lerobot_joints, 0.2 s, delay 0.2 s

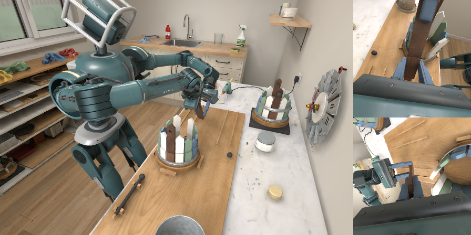R joints 112 31 -104 98 130 -51 56, 455 22 1103, 0 64 -77, 0 -77 -64, 8. L joints 86 54 -87 104 125 -55 -53, 456 93 1030, 0 -77 -64, -100 0 1, 30. Torso joints 402. Base. Camera 637 -705 1501, -30 80 -53, 93 36 2
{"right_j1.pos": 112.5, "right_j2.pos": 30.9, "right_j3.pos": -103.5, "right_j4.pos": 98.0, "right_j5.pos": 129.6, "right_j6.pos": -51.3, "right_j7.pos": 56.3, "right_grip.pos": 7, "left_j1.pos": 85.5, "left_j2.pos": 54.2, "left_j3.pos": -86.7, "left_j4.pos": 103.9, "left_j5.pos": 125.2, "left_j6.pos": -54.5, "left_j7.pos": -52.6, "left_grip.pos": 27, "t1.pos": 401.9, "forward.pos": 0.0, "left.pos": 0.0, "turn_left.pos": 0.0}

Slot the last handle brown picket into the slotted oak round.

{"right_j1.pos": 112.5, "right_j2.pos": 30.9, "right_j3.pos": -103.6, "right_j4.pos": 98.0, "right_j5.pos": 129.6, "right_j6.pos": -51.4, "right_j7.pos": 56.4, "right_grip.pos": 0, "left_j1.pos": 85.6, "left_j2.pos": 54.1, "left_j3.pos": -86.7, "left_j4.pos": 103.9, "left_j5.pos": 125.2, "left_j6.pos": -54.6, "left_j7.pos": -52.5, "left_grip.pos": 39, "t1.pos": 401.9, "forward.pos": -0.1, "left.pos": 0.0, "turn_left.pos": 0.0}
